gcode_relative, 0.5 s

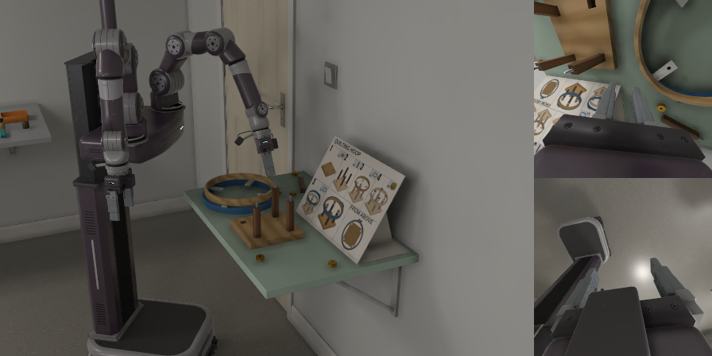R 117 -398 150, 0 0 -100, 0 -100 0, 94. L 490 24 138, 28 -28 -92, -31 88 -36, 28. Base. Camera 941 -2072 972, -20 91 -37, 98 21 -1

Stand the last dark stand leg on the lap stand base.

T2 G91 G1 X10.4 Y63.6 Z-9.8 A-6.0 B7.2 C17.4 S27.9
